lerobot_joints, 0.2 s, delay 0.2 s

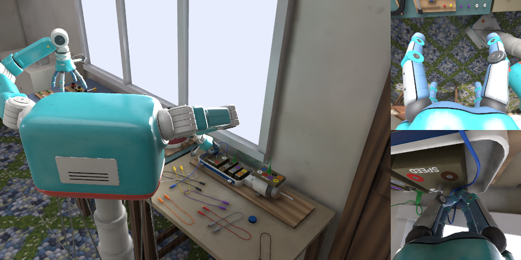R joints 59 47 -92 79 39 -75 74, 520 -413 76, 30 -57 -76, 92 -3 38, 0, tips 0 1 121, 6 0 124, 0 14 123, -12 0 122. L joints 79 62 -41 108 -76 115 -24, 405 260 474, 1 0 -100, 0 -100 0, 126, tips 0 73 123, 73 0 123, 0 -73 123, -73 0 123. Torso joints 567. Base. Camera -930 -368 1046, 86 4 -50, 5 -100 2
{"right_j1.pos": 58.7, "right_j2.pos": 46.9, "right_j3.pos": -91.7, "right_j4.pos": 78.7, "right_j5.pos": 38.9, "right_j6.pos": -75.5, "right_j7.pos": 74.3, "right_grip.pos": 0, "right_thumb_x.pos": 0.0, "right_thumb_y.pos": 1.1, "right_thumb_z.pos": 120.5, "right_index_x.pos": 6.3, "right_index_y.pos": 0.0, "right_index_z.pos": 124.4, "right_middle_x.pos": 0.0, "right_middle_y.pos": 14.0, "right_middle_z.pos": 122.6, "right_ring_x.pos": -11.5, "right_ring_y.pos": 0.0, "right_ring_z.pos": 121.7, "left_j1.pos": 78.6, "left_j2.pos": 62.2, "left_j3.pos": -41.3, "left_j4.pos": 107.9, "left_j5.pos": -76.5, "left_j6.pos": 115.3, "left_j7.pos": -24.0, "left_grip.pos": 100, "left_thumb_x.pos": 0.0, "left_thumb_y.pos": 72.7, "left_thumb_z.pos": 123.1, "left_index_x.pos": 72.8, "left_index_y.pos": 0.0, "left_index_z.pos": 123.1, "left_middle_x.pos": 0.0, "left_middle_y.pos": -72.8, "left_middle_z.pos": 123.1, "left_ring_x.pos": -72.8, "left_ring_y.pos": 0.0, "left_ring_z.pos": 123.1, "t1.pos": 567.4, "forward.pos": 0.0, "left.pos": 0.0, "turn_left.pos": 0.0}

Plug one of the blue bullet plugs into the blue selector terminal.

{"right_j1.pos": 58.0, "right_j2.pos": 44.9, "right_j3.pos": -93.1, "right_j4.pos": 74.8, "right_j5.pos": 39.3, "right_j6.pos": -72.5, "right_j7.pos": 74.2, "right_grip.pos": 0, "right_thumb_x.pos": 0.0, "right_thumb_y.pos": 27.9, "right_thumb_z.pos": 93.7, "right_index_x.pos": -36.6, "right_index_y.pos": 0.0, "right_index_z.pos": 73.5, "right_middle_x.pos": 0.0, "right_middle_y.pos": -27.1, "right_middle_z.pos": 81.6, "right_ring_x.pos": 26.3, "right_ring_y.pos": 0.0, "right_ring_z.pos": 82.8, "left_j1.pos": 78.8, "left_j2.pos": 61.6, "left_j3.pos": -41.7, "left_j4.pos": 107.3, "left_j5.pos": -76.9, "left_j6.pos": 115.3, "left_j7.pos": -24.2, "left_grip.pos": 100, "left_thumb_x.pos": 0.0, "left_thumb_y.pos": 72.7, "left_thumb_z.pos": 123.1, "left_index_x.pos": 72.8, "left_index_y.pos": 0.0, "left_index_z.pos": 123.1, "left_middle_x.pos": 0.0, "left_middle_y.pos": -72.8, "left_middle_z.pos": 123.1, "left_ring_x.pos": -72.8, "left_ring_y.pos": 0.0, "left_ring_z.pos": 123.1, "t1.pos": 568.5, "forward.pos": 0.0, "left.pos": 0.0, "turn_left.pos": 0.0}
